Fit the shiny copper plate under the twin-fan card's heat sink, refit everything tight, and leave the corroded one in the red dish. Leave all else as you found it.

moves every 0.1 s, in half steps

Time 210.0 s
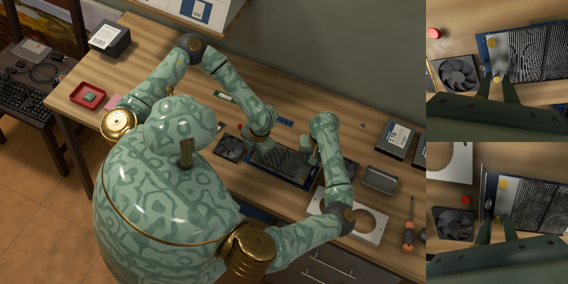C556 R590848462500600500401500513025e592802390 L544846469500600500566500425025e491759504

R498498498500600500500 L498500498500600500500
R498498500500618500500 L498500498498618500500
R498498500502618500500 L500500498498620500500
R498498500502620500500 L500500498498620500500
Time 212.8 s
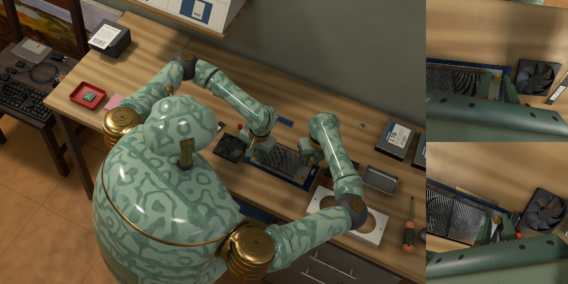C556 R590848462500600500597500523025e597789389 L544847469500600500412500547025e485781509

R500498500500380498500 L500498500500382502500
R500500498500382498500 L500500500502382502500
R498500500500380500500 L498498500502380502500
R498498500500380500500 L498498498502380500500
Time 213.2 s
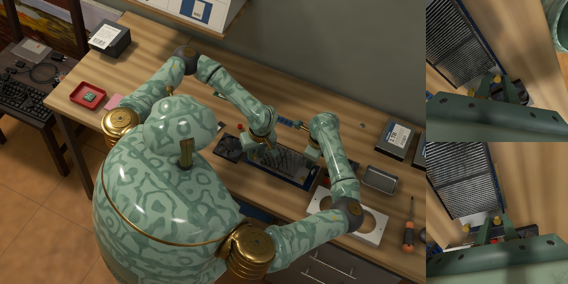C556 R590848462500600500542500591025e595794389 L544847469500600500408500460025e487774508

R500498500500382498500 L498498500502382500500
R500498498500380498500 L498498500500380500500
R498500498500382500500 L500500500500380500500
R498500500500380500500 L500500500500380502500
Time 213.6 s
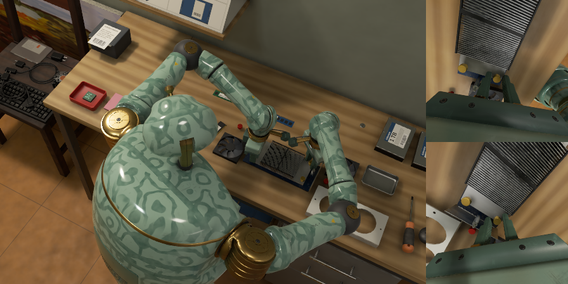C556 R590848462500600500456500590025e594798389 L544847469500600500474500403025e488767507

R500500500500380498500 L498498498500380502500
R500498500500382498500 L498498498502382500500
R498498500500390500500 L498498500502390500500
R500498500500432500500 L500498500500432500500
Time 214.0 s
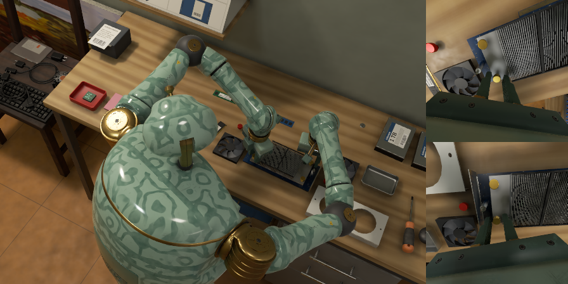C556 R590848462500600500403500524025e592801390 L544846469500600500557500418025e490760505

R500500498500474500500 L500498500500474500500
hold
hold
R498498500500550500482 L498500498498552500482
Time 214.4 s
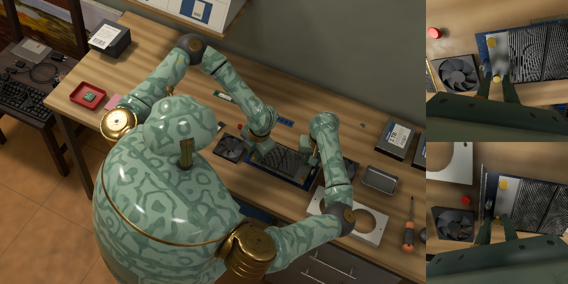C556 R590848462500600500401500513025e592802390 L544846469500600500566500425025e491759504

R498498500500600500500 L500500498498600500500
R500498500500618500500 L500500500500616498500
R500498500502620500500 L500498498500620498500
R500500498502620500500 L500498498498620500500
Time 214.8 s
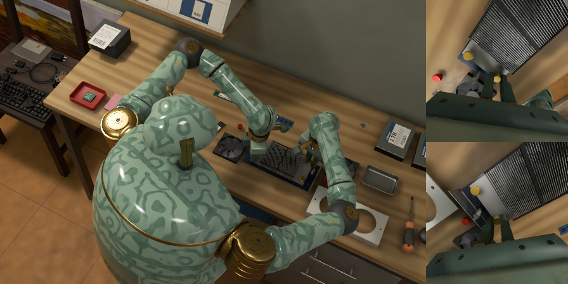C556 R590848462500600500442500581015e594798389 L544847469500600501490501400014e489766507

R498498500500618502500 L502498498498618500500e494526506
R498498500500618502500 L502498498498618498500
R498498500500618500500 L502498498498618498500
R498498498500618500500 L502498498498618498500
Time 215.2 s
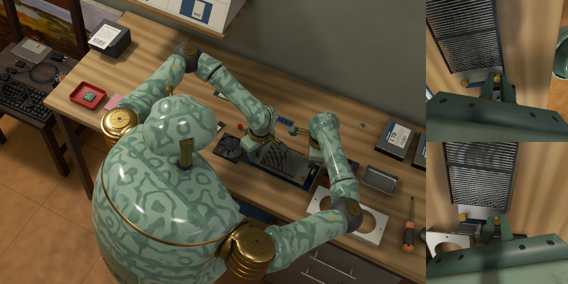C556 R590848462500600500526500596014e595794389 L544847469500600501417500445014e487772508

R498498498502620502500 L502498498498620498500
R498498498502618502500 L502498498498620500500
R498498498500618500500 L502498496498620500500
R498498498500618500500 L502498496498618498500
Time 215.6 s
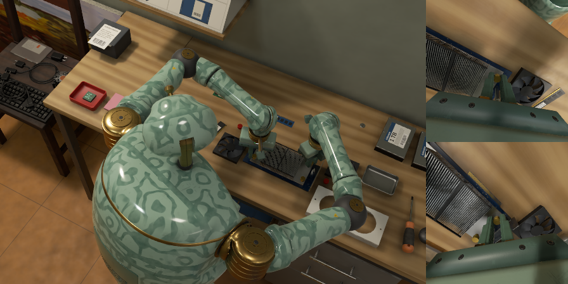C556 R590848462500600500592500540014e597789389 L544847469499600501405499531014e486779509

R498498498500620502500 L500498496498620498500
R496500498500618502500 L502498498498618498500
R496500498500620502500 L502498498498620498500
R496500498500620502500 L502498496498622498500
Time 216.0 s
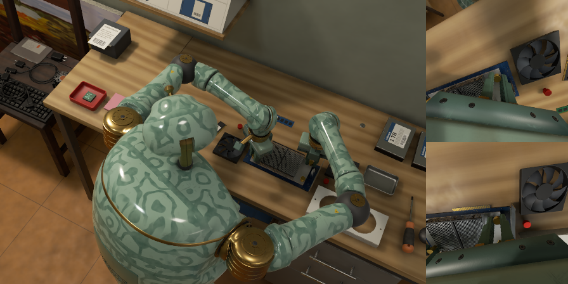C556 R590848462500600500588500453014e597785390 L544847469500600500465500594015e484785509

R496500498500610502500 L500498496498612498500
R496500498500570502500 L498498498500570500500
R498498500500526500500 L498498498500526500500
L500498498
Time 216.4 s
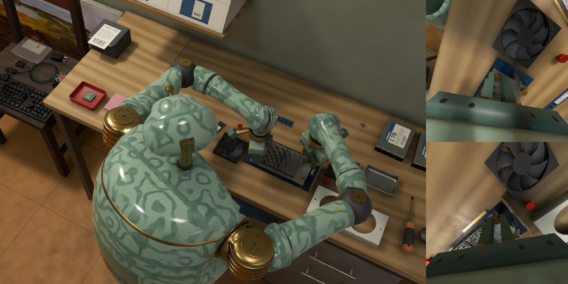C556 R590848462500600500552500415014e597782390 L544847469500600501517500598014e484789508

hold
R498498500500500500510 L500498498500500500510
hold
hold
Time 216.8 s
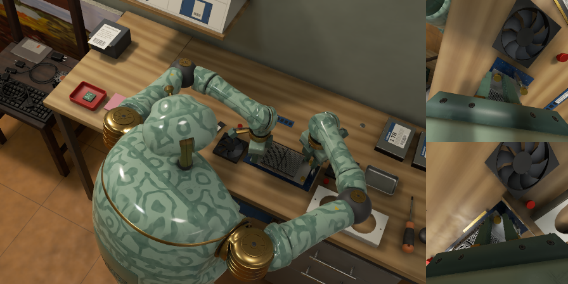C556 R590848462500600500552500415024e597782390 L544847469500600500518500598024e484789508

hold
R500496498500496500500 L498494500500494500500
R500480498500472500500 L498476500500458500500
R504462498500444500500 L496456502500418500500
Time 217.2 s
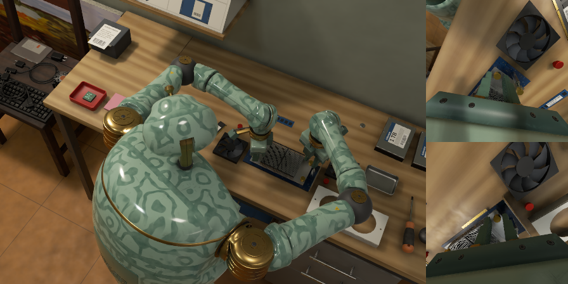C556 R590845462500600500564500423024e598781390 L544843469500600500496500600024e484787508

R514458498500426500500 L488452506500396500500
R526466497500418500500 L482460511500390502500
R544480496500414498500 L469474519500388502500
R556492494500416498500 L459484527500390502500
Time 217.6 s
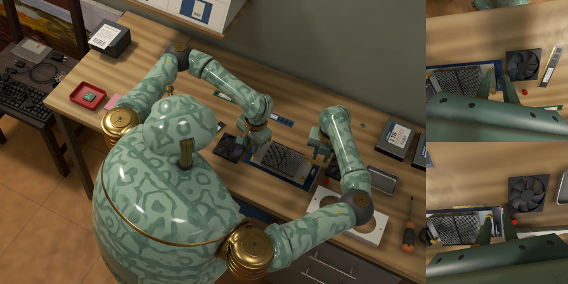C556 R598839461500600500597500474024e598781389 L539836472500600500424500565024e481774512

R560498494500416500500 L453492530500390502500
R562498494500414500500 L451498532502390502500
R560502492500414498500 L453504530502390502500
R554506494500416498500 L457512527500390502500
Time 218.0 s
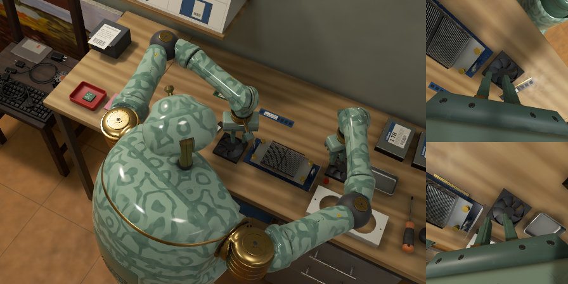C556 R611840460500600500593500537024e598785388 L529836479500600500401500487024e470767516

R544516496500414498500 L467524519500390502500
R532526497502416498500 L478536513502390502500
R520536499502426498500 L490544506502396502500
R508536498500438498500 L496544502500410500500
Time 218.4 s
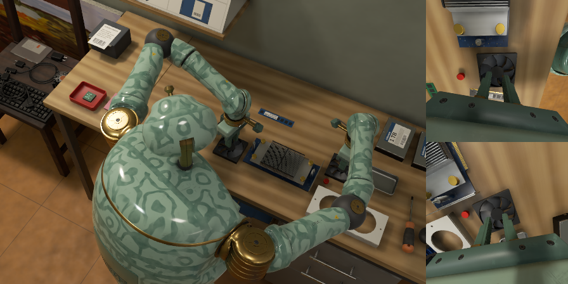C556 R617846459499600500556500583024e596790390 L525844481500600500440500420024e467766517

R502522500500462498500 L498528500500444500500
hold
hold
L500498498500500500500
L500500500
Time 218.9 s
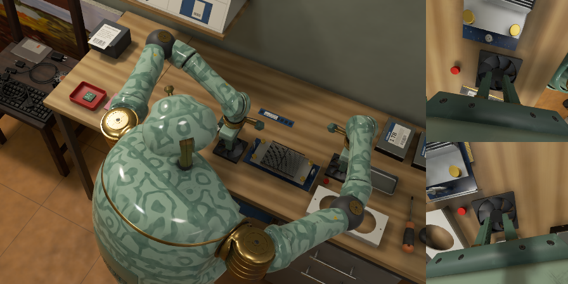C556 R617848459500600500547500588024e595792390 L525847481500600500454500411024e467767517

R498498500500500500540 L500500500500500500540
R498498498500500500540 L498498500500500500540
R500498498500500500540 L498498498500500500540
R500500500500500500540 L500500498500500500540
